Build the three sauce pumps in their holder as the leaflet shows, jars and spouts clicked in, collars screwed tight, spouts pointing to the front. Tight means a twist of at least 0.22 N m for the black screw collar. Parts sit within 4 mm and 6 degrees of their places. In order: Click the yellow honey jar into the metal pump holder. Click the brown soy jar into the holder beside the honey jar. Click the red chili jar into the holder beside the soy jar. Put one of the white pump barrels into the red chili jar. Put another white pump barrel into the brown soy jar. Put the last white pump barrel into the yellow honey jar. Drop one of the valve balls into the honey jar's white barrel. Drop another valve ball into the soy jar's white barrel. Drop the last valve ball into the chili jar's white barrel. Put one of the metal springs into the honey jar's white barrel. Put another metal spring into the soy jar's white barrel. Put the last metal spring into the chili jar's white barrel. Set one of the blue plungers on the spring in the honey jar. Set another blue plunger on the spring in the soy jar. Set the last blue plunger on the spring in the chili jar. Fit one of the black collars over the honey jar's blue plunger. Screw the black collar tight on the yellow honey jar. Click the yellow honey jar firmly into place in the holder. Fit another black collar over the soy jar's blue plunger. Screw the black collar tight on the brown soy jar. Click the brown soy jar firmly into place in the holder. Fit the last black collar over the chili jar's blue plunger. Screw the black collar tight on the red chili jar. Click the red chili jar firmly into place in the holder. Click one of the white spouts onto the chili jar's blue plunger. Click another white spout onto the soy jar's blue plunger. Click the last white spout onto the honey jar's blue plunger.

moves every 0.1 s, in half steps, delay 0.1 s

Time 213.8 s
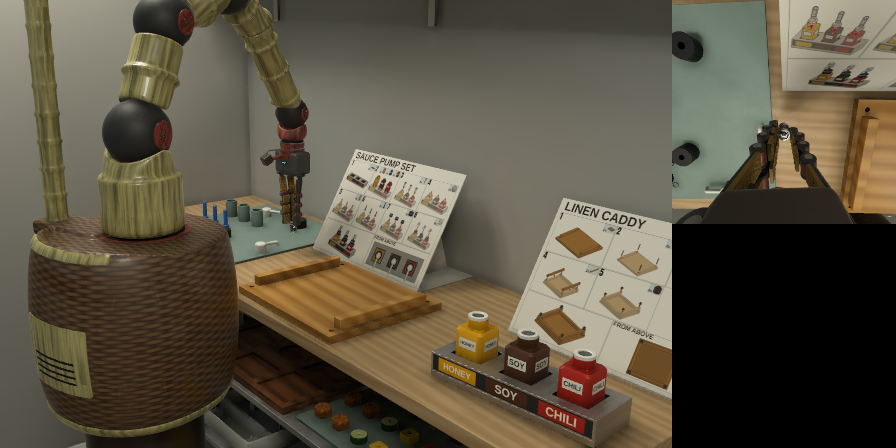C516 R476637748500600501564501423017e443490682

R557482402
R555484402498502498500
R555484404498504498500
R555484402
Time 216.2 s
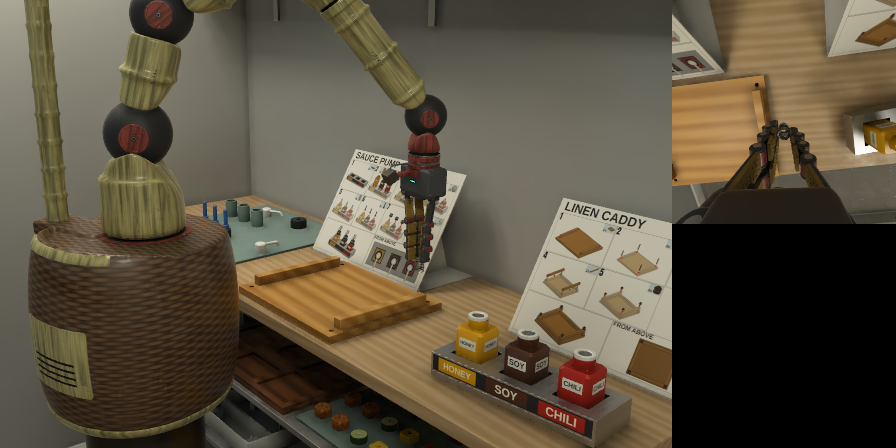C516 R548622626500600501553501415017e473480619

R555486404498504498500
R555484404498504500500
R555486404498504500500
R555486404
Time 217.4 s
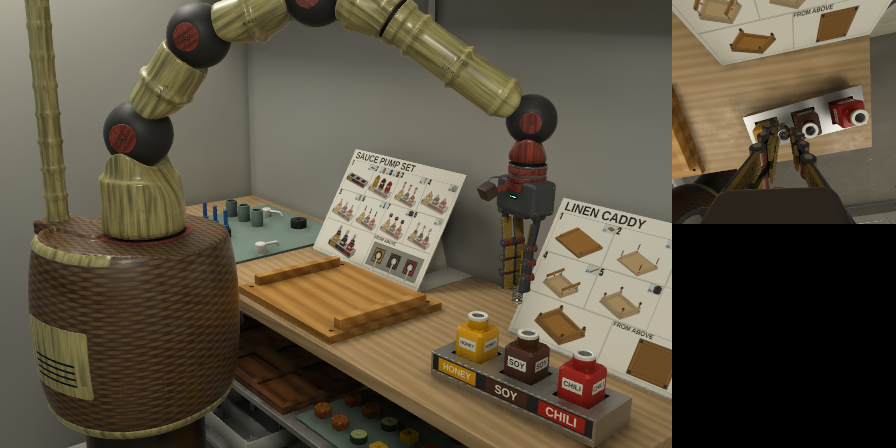C516 R584615565499600500547501412017e494501589

R553484406498502498500
R553484406498504498500
R548496411
R542512423500502498500
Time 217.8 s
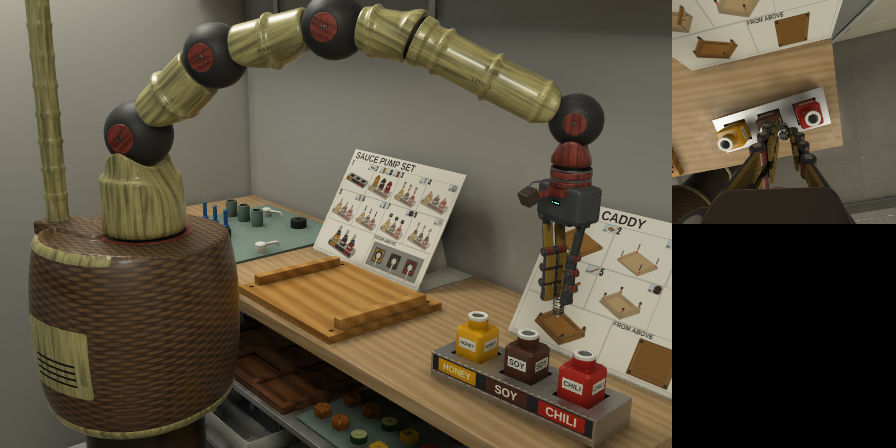C516 R596612545500600500545500411017e502516579

R528530448500502498500
R512540477
R498532498
R494512504
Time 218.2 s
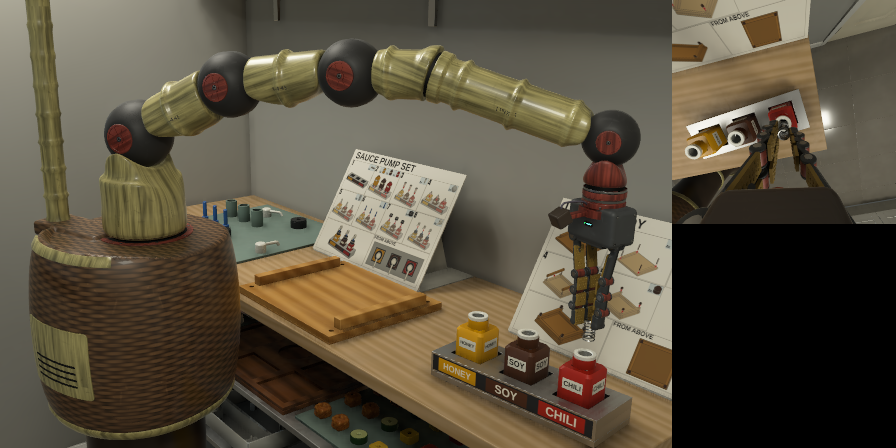C516 R601620535500600501544501410017e505528575

hold
hold
hold
hold
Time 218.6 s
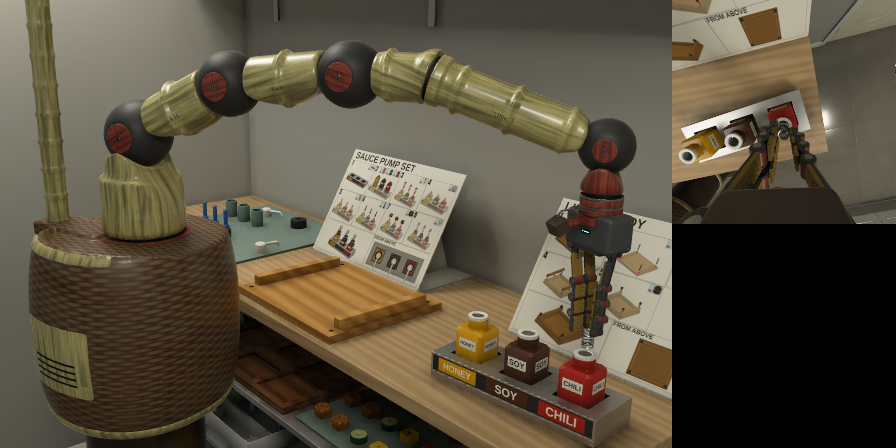C516 R601620535500600500545500410017e505528575

R496498502
R492496503
R490496503
hold
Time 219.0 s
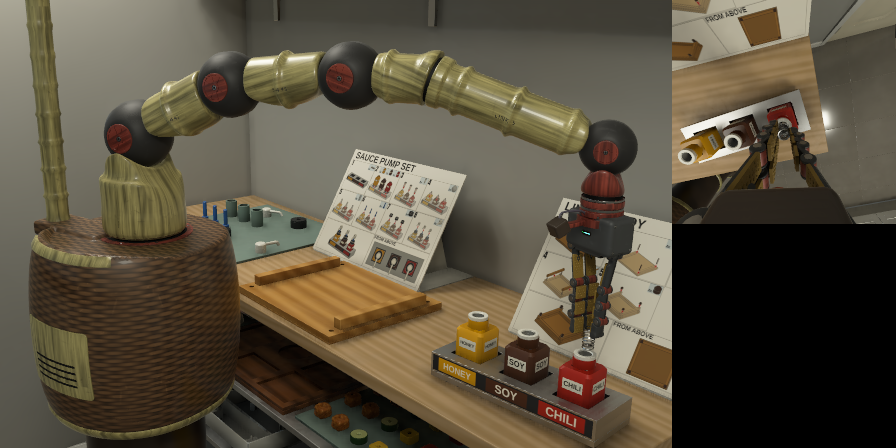C516 R601621536500600500544500410017e505527575

hold
hold
R496504502498500502500
R494510502498498502500
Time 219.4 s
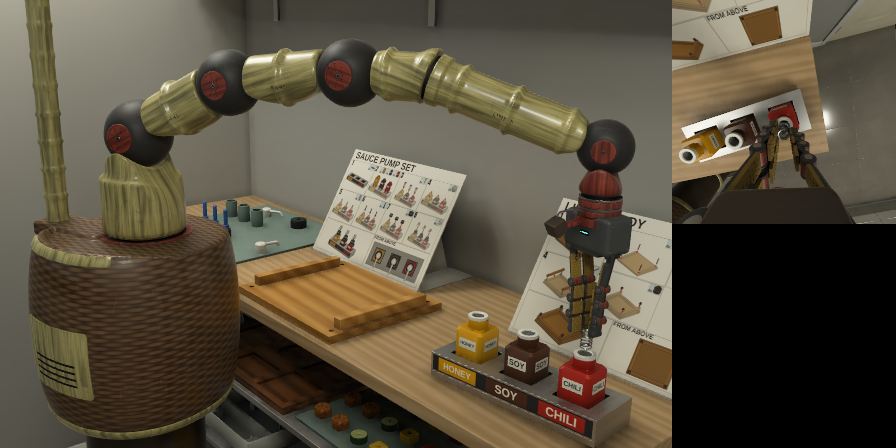C516 R601621536500600500544500410017e505528575

R494510502498484500500
R494502500500470498500
R494498500500464498500
R494498500500462500500
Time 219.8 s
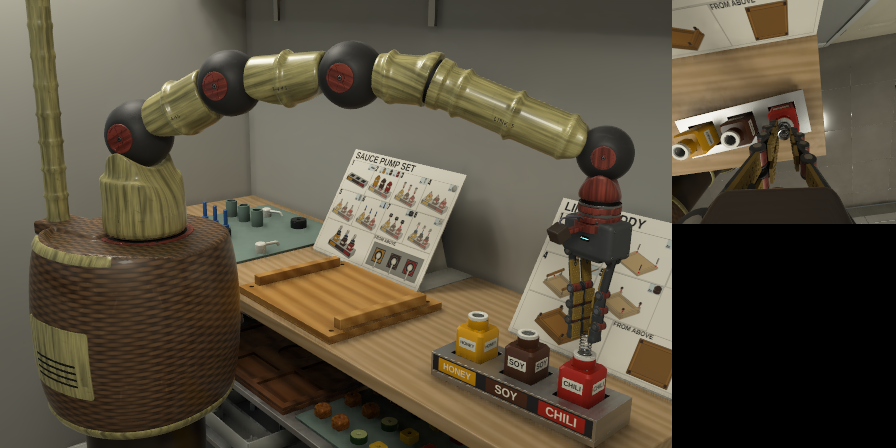C516 R600623536500600499557499418017e505528575

R496500500500462500500
R496502500500462500500
R496502500500462500500
R496500500500466500500
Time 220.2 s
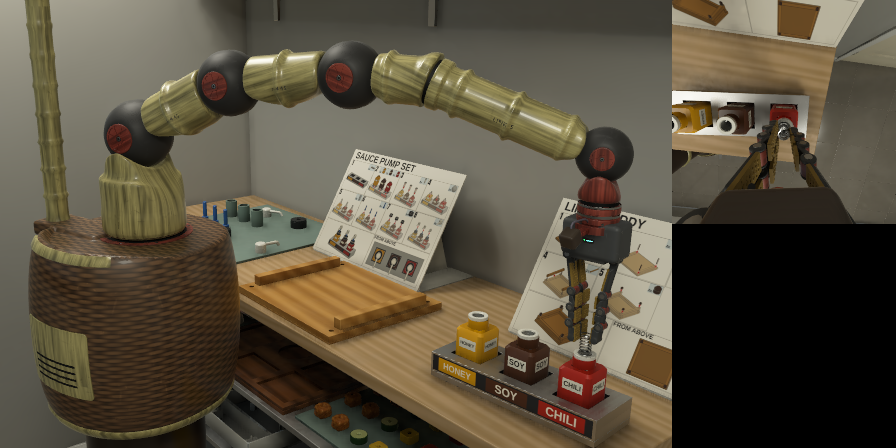C516 R600624536500600499578499437017e505529575

R496498500500478500500
hold
hold
hold
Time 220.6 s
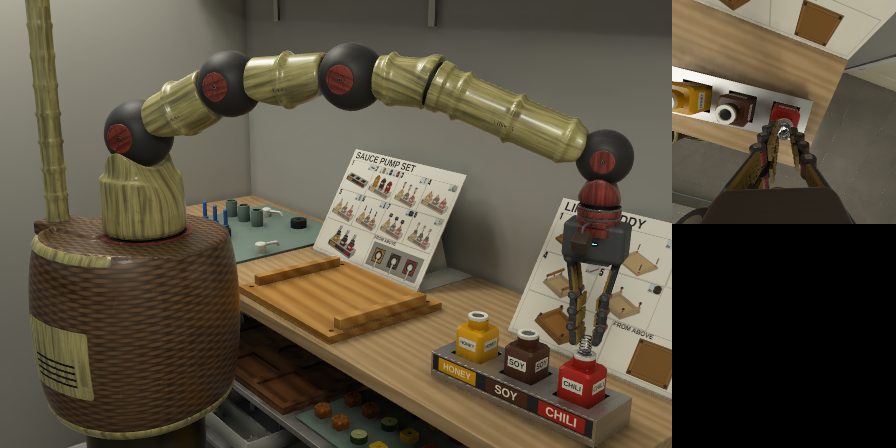C516 R600624536500600499585500448017e506529575

hold
hold
R494494500
hold
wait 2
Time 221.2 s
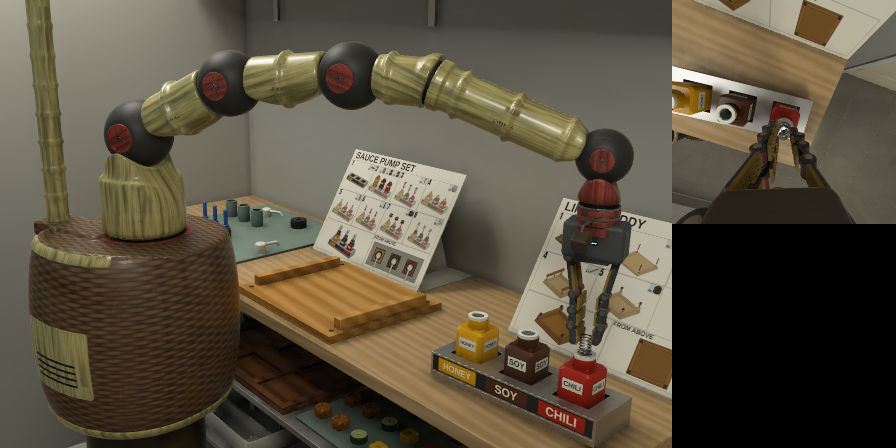C516 R600624536500600499585500448017e505529575

R496496502
hold
R496504502
R494514500
R494520500
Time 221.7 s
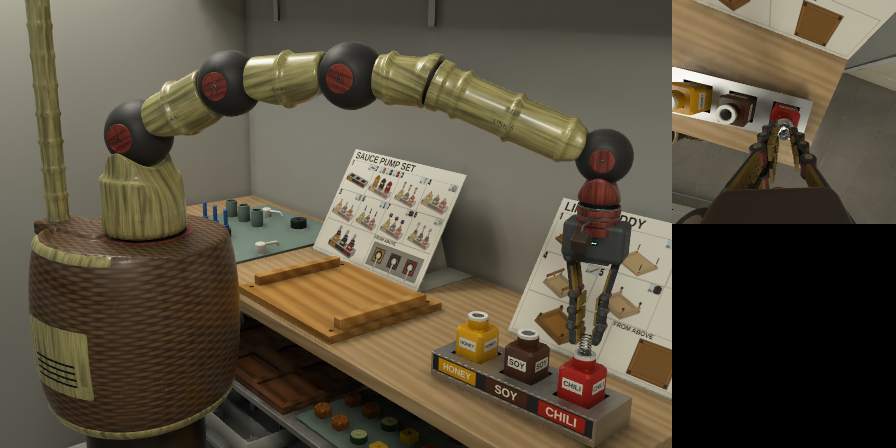C516 R600625536500600499585500448017e506530575

R496516500
R496508500
hold
hold
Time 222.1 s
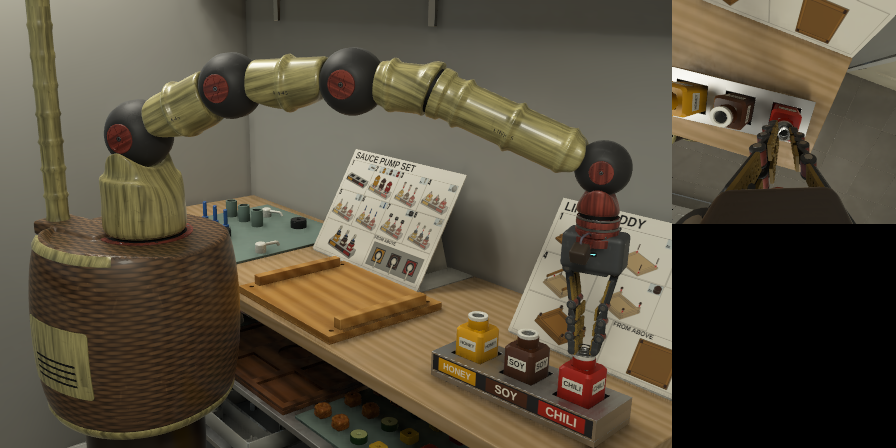C516 R600629536500600499585500448017e506531575

R496496500500500500519
R496496500
hold
hold
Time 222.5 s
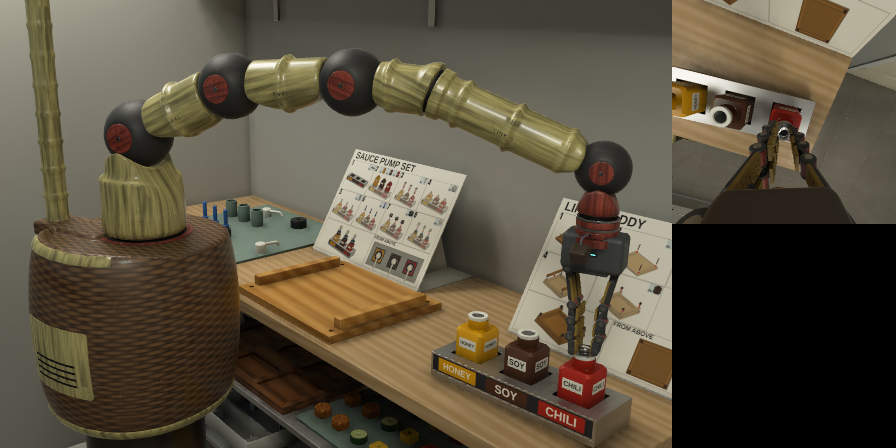C516 R600629536500600499585500448018e506531575

hold
hold
hold
hold
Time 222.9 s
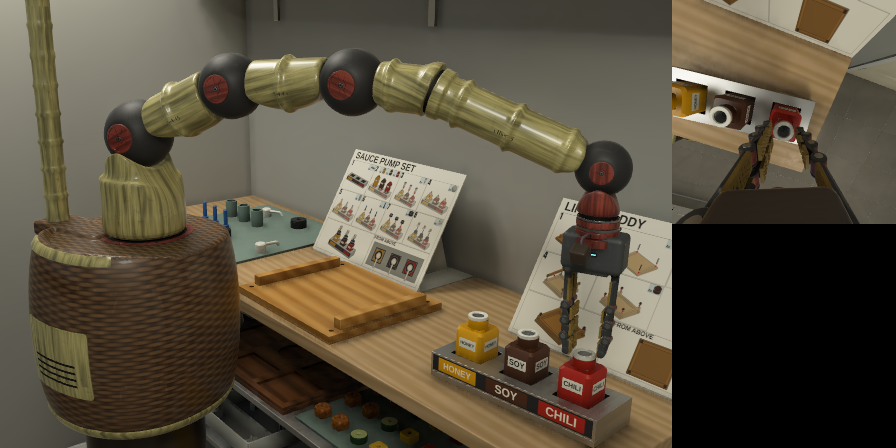C516 R600629536500600499585500448036e506531575

R494492502
R489470509
R482450521
R464454548500498498500
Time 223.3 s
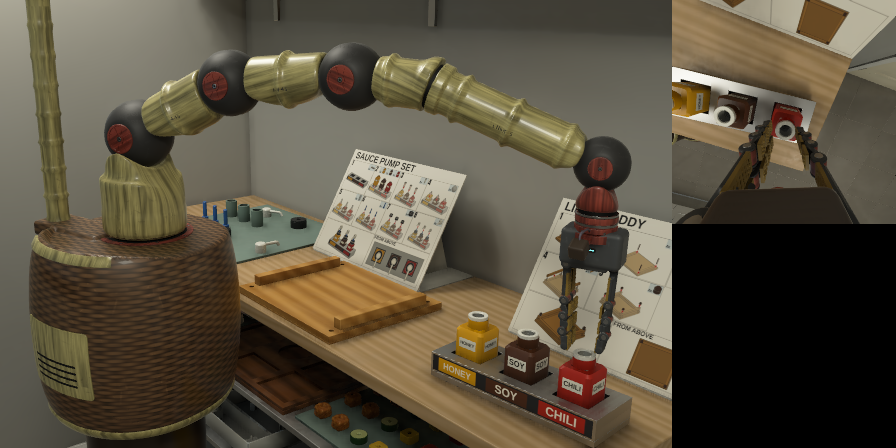C516 R599624538500600499585500448036e504525576

R442478576500496500500
R431492593500496500500
R433494595502496500500
R433496593502496500500
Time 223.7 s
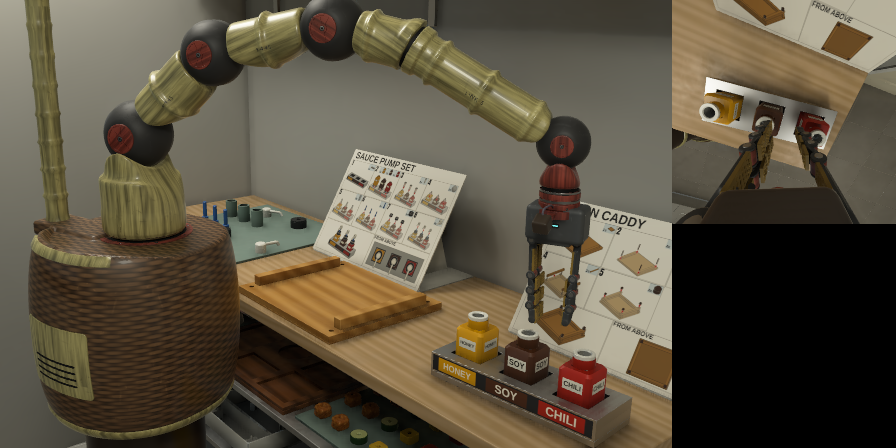C516 R587621556501600499587498450036e496506586

R433498593502496502500
R433496593502496502500
R433494593502496502500
R433496595502496500500
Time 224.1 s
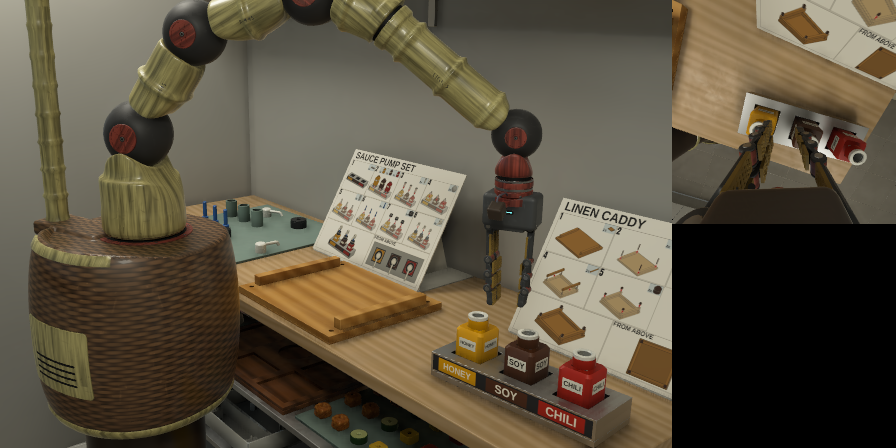C516 R573622576501600499588499452036e487493596

R433496595502496500500
R431496593504496502500
R433496593504496502500
R433496593502496500500
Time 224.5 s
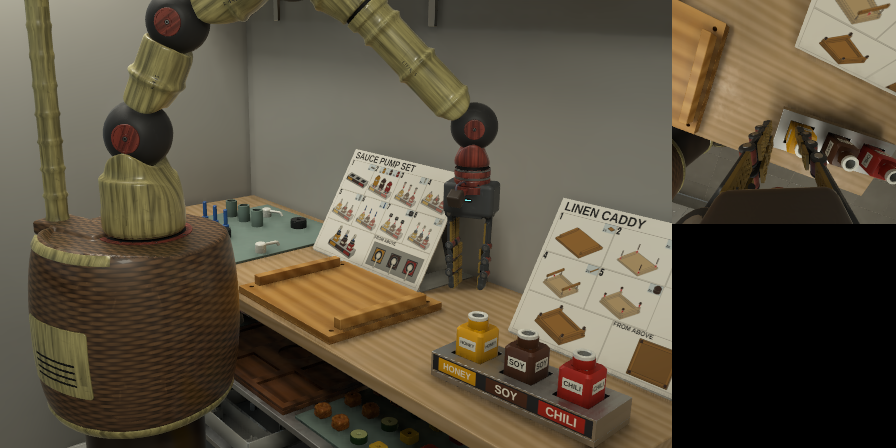C516 R559622596501600500589499455036e479485606

R433496595502496500500
R433498595
R433498593502496502500
R433498593502496502500
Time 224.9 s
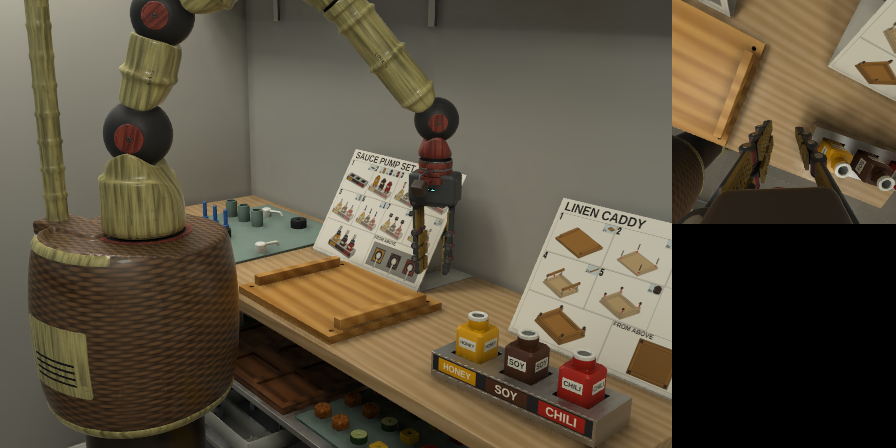C516 R545622616501600500591499458036e470478616

R433498593502496500500
R433500593504496500500
R433500593504496500500
R435498596502496502500
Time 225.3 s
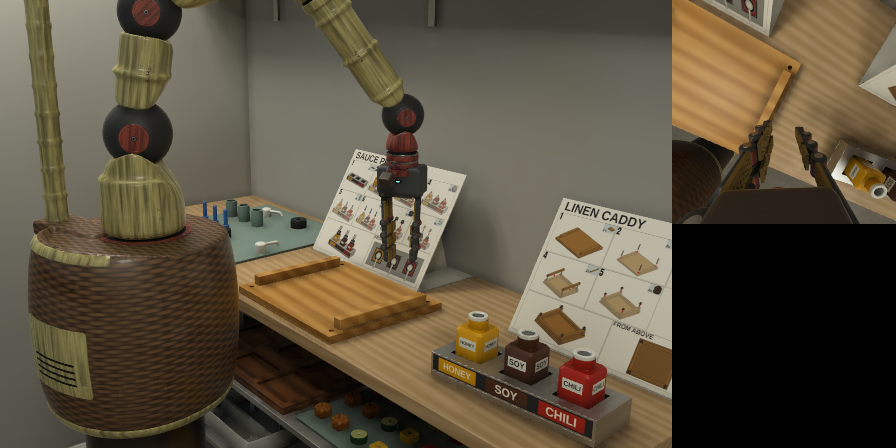C516 R532623636502600501592499460036e462474624

R433498595502496502500
R433500595502496500500
R433500593504496500500
R433498593504496500500
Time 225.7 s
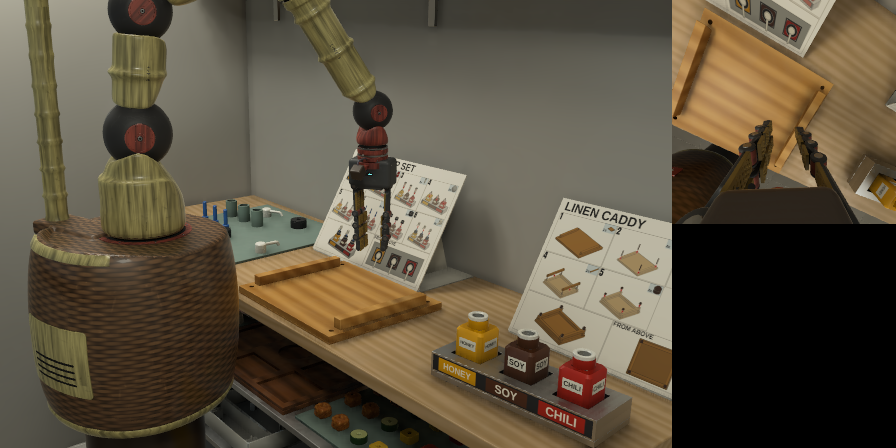C516 R518623657502600501593499463036e455472633

R435498594504496502500
R435500596502496502500
R435500596502496502500
R433500595502496500500
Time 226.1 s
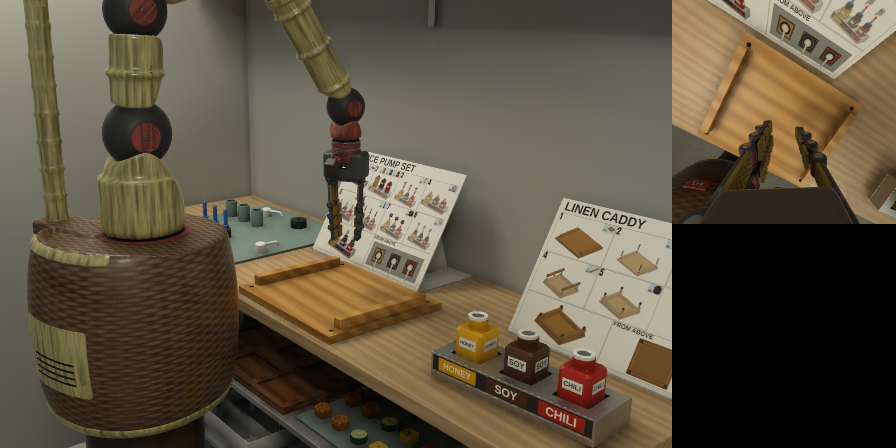C516 R504624677502600501594499465036e449471642

R433498595504496500500
R433500595504496502500
R435500596504496502500
R435500596504496502500
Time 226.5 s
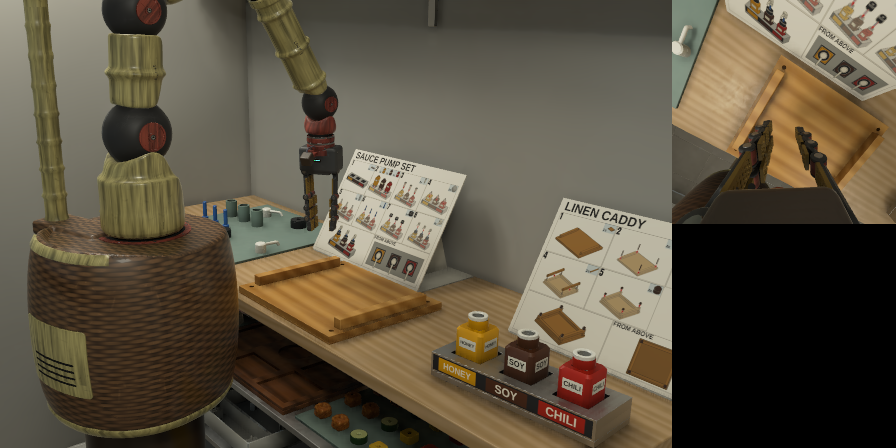C516 R490624697502600502595499468036e443472651

R437500596504496500500
R435500594502496500500
R435500596502494502500
R437498596
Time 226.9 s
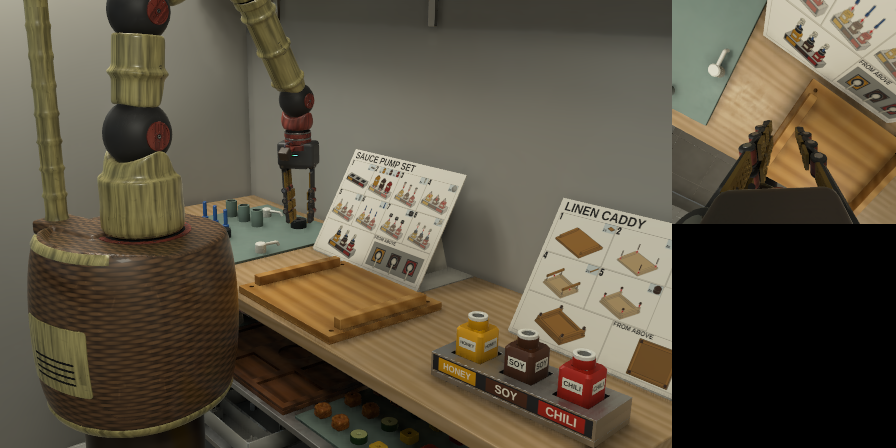C516 R476625717502600502596499471036e438474661

R437498596504496502500
R437500596504496500500
R437500594504496500500
R437500596504496502500
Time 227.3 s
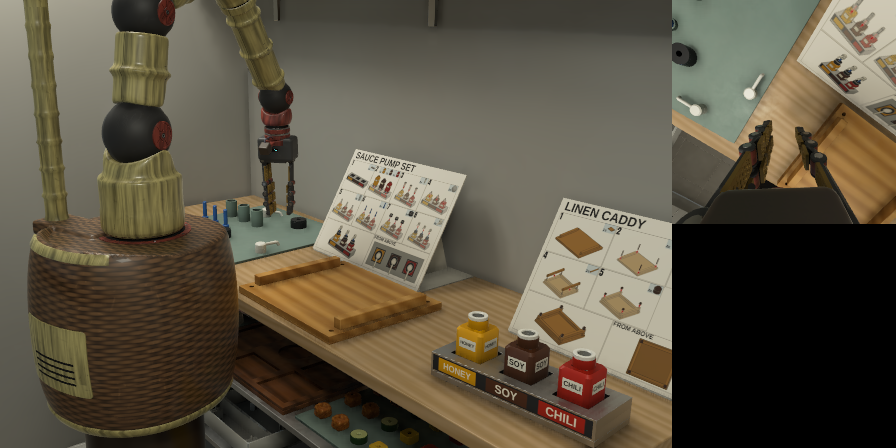C516 R462626737502600503596499474036e432478671

R437498596504496502500
R437500596502496502500
R437498596502496500500
R437498594504496500500
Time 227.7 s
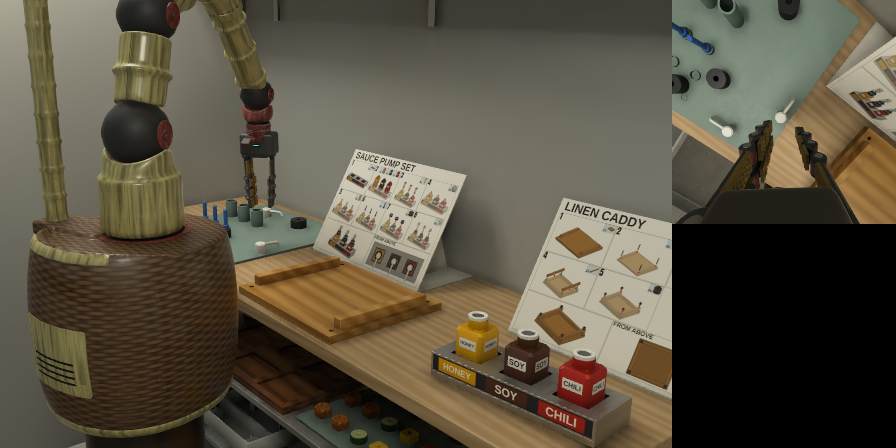C516 R449626758502600504597499477036e427483683

R437500594504496500500
R437498594504496502500
R437500594502496502500
R437500594502496500500
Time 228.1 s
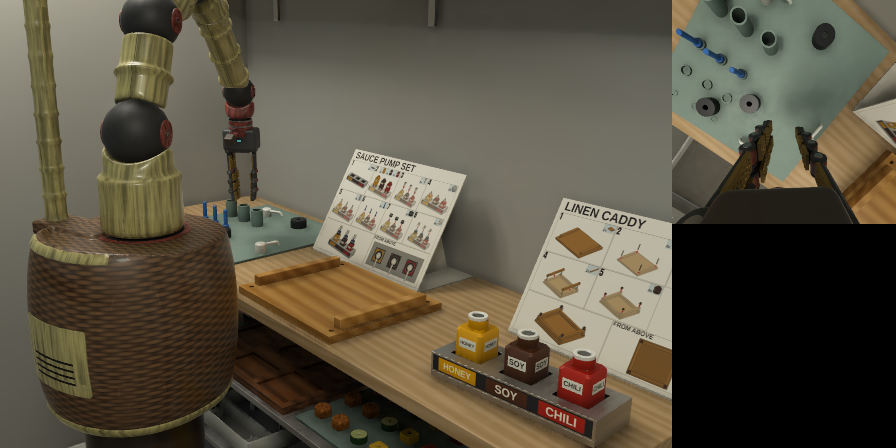C516 R435627778501600504598500479036e420491694

R435500594502496500500
R435498594504496500500
R437498592504496500500
R437498592504496500500
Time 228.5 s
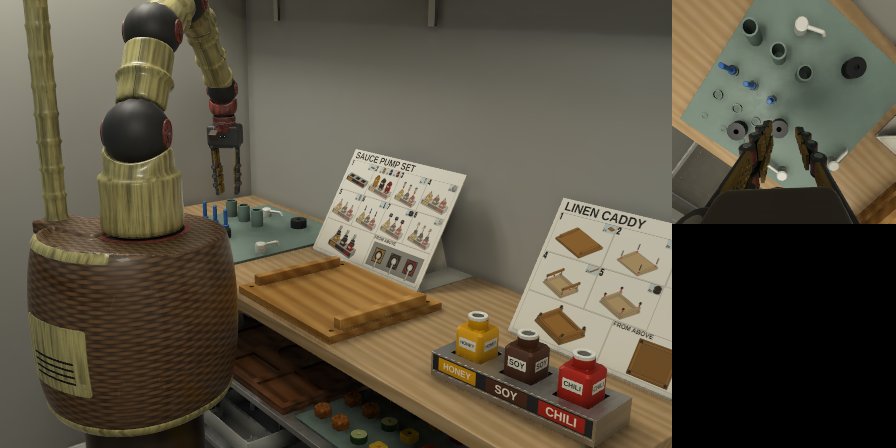C516 R421627799502600505598499482036e414502705

R437498592504496500500
R437500592504496502500
R437502592504496502500
R442508586502496500500
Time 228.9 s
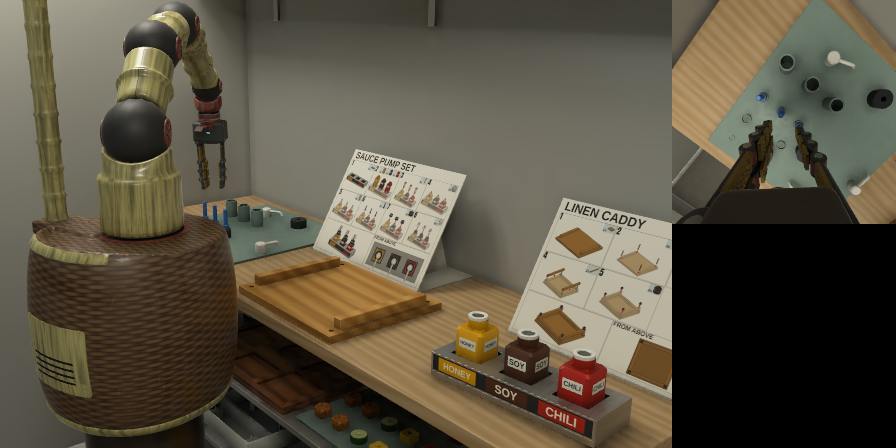C516 R407628819501600506599500485036e407518717

R448516576502496500500
R466532548
R489544515
R502532496504500500500
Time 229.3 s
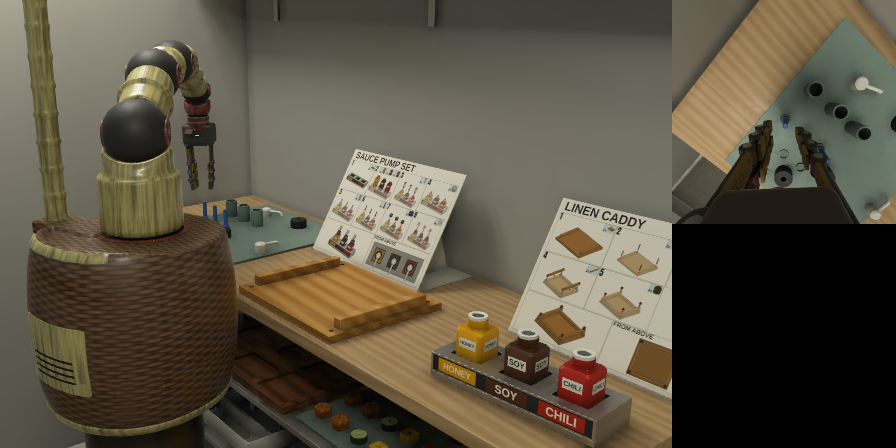C516 R400635831501600505599500487036e403537724

hold
hold
hold
hold
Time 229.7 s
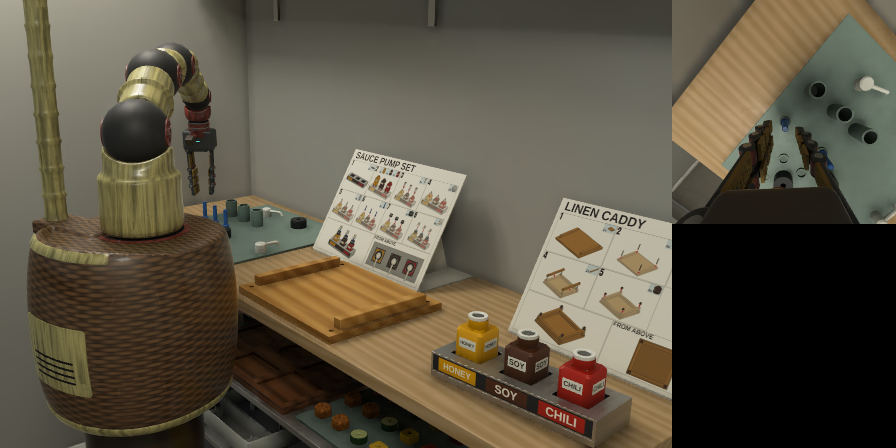C516 R400637830501600507599500487036e403537724

hold
hold
R505496490
hold
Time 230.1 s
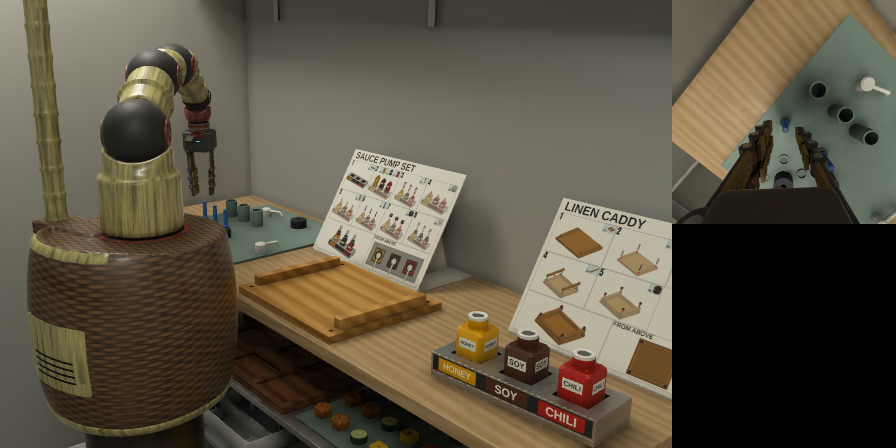C516 R400637830501600507599500487036e403536724

R505496492
hold
hold
hold
R498512494498500500492
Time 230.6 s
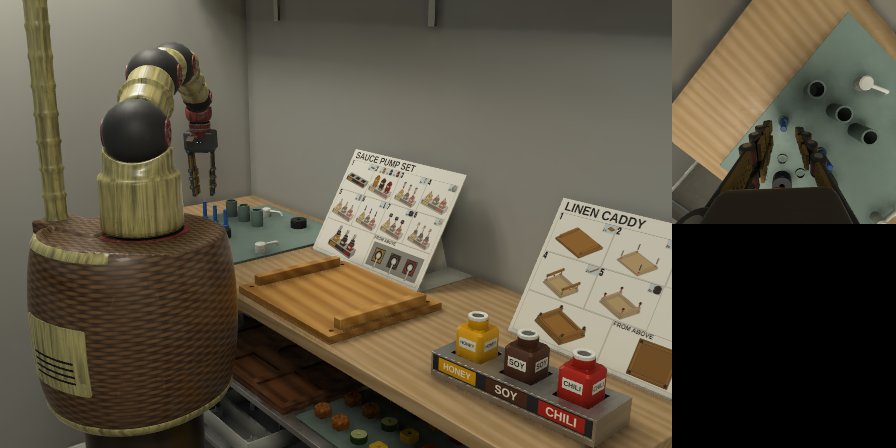C516 R401637830501600507599500487036e404536724

R498530494
R498544494
R500540496500500500500
R500530496
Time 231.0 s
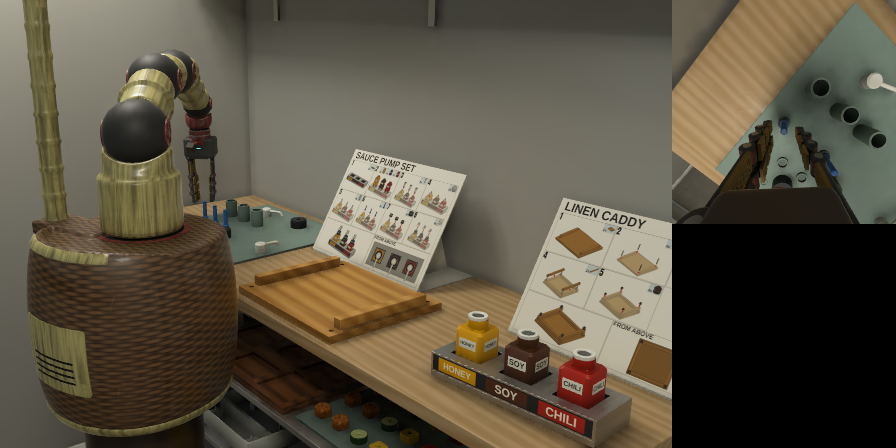C516 R400644830501600505599500487035e403543725

R500518496
R500504496
R500498494
hold
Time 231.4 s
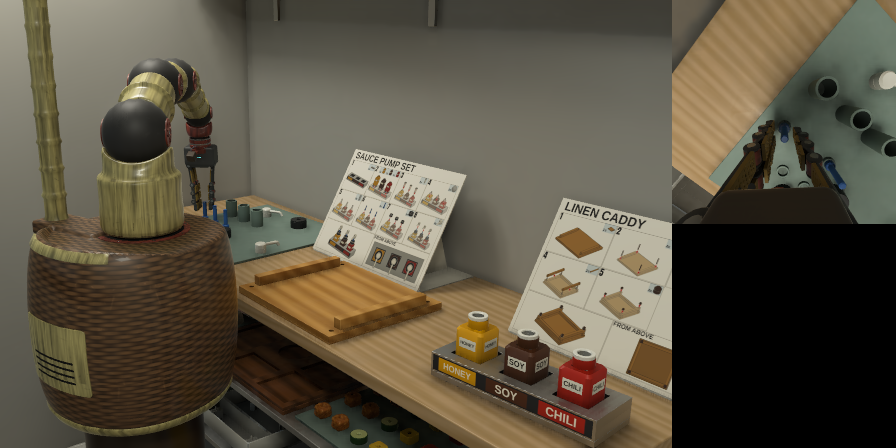C516 R400649830501600505599500487028e403546726

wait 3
R500494494
hold
R501494492
hold
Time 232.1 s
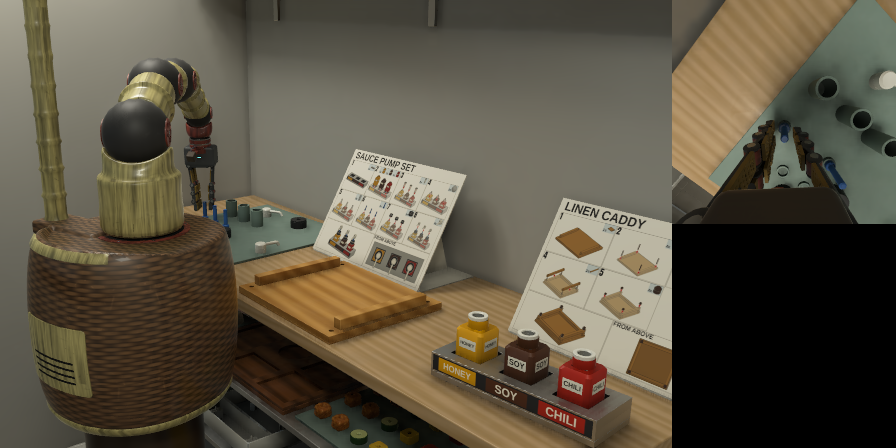C516 R400649830501600505599500487028e403545725

R500494494
R500496494500500500479
hold
hold
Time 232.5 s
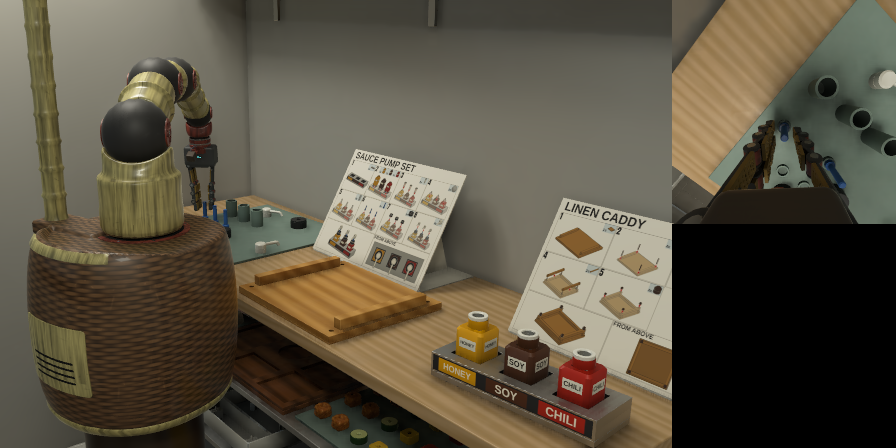C516 R400649830501600505599500487028e403545725

R500494496
hold
hold
hold
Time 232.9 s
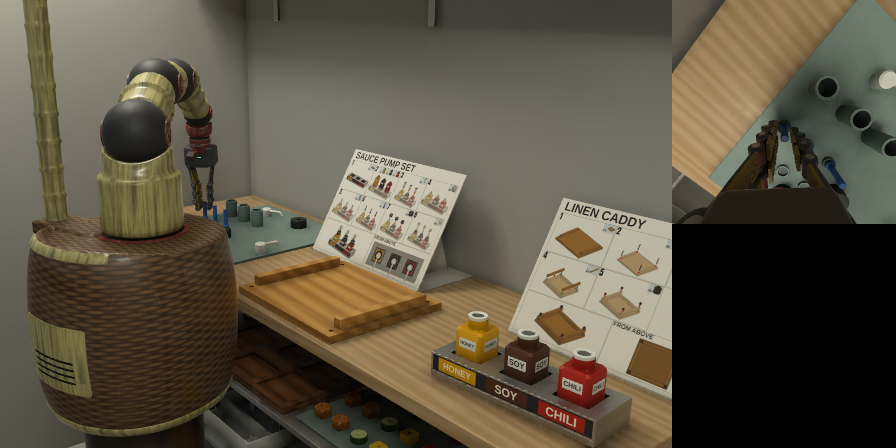C516 R400649830501600505599500487012e403546725

hold
hold
R500494494500500500497
R500490494
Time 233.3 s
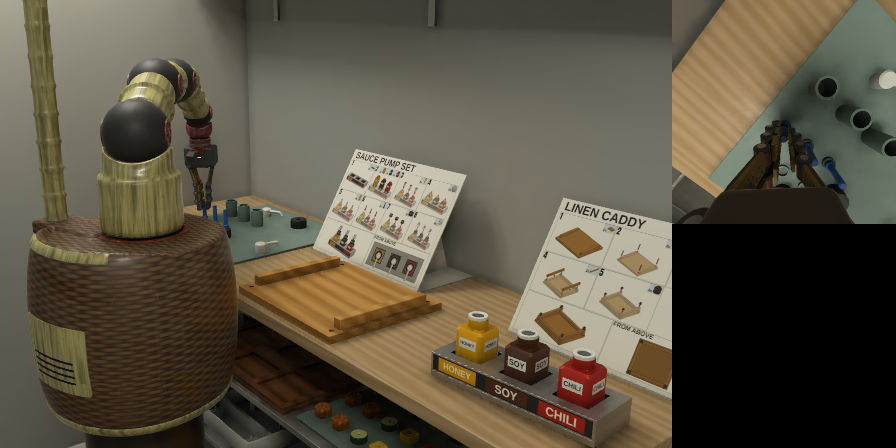C516 R400649830501600505599499487009e403546726

R500466494
R501436492
R507406484
R516400471500502500500
